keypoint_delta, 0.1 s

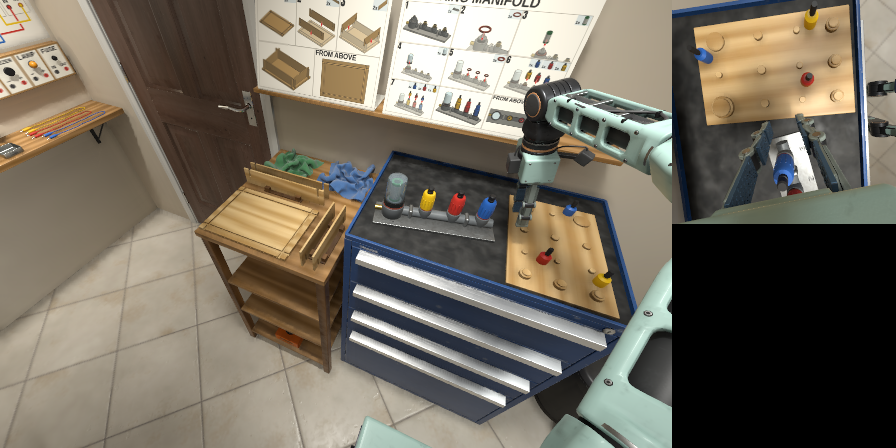R 462 508 527, 22 97 -6, -25 0 -97, 43. Base. Camera 608, 0 72 69, 100 0 0

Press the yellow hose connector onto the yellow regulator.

R513503483514494505530494503 B500500500
